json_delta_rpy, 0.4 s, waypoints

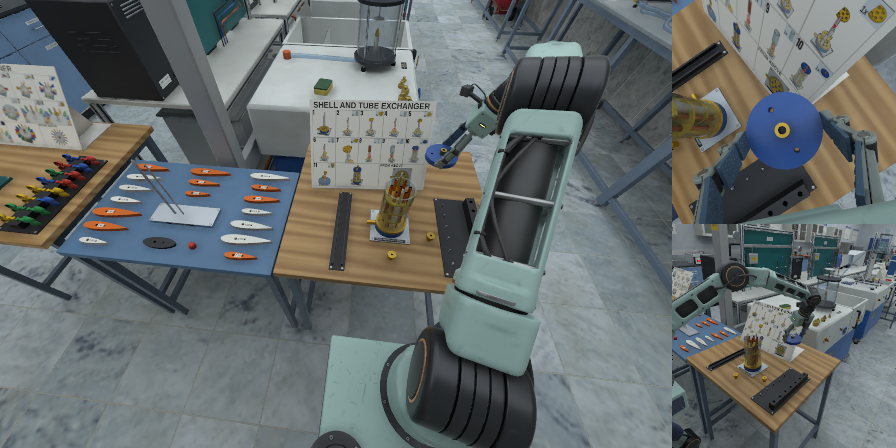R 677 -118 189, 13 35 -93, 95 -33 1, 99. Base. Camera -7 144 705, 58 7 -81, 12 -99 0

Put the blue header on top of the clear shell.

{"arm": {"position": {"x": -63.4, "y": 54.6, "z": 40.2}, "rotation": {"roll": 0.4, "pitch": 0.4, "yaw": 28.7}, "grip": 0.64}}
